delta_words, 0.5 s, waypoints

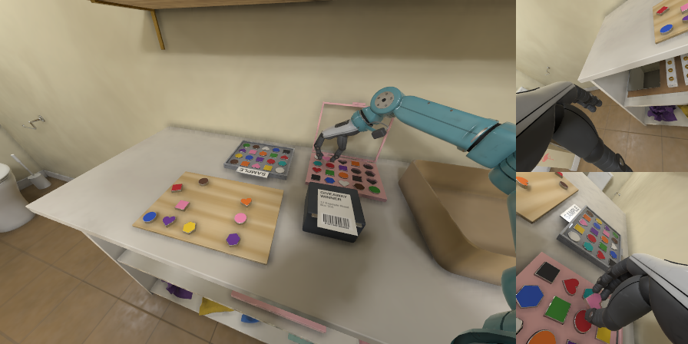R 240 328 506, -2 100 1, -86 -2 51, 24, tips 16 26 125, 24 66 125, 7 65 126. L -446 296 21, 0 100 0, 41 0 -91, 96, tips 15 12 123, 21 -106 124, 4 -106 125. Base. Head -24 38. Camera 380, 0 62 79, 100 0 0

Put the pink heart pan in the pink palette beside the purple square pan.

R right 75 down 12 away 22 cw 4 close 15t499506499i499498499m500498499 L right 0 B500500500 E501500
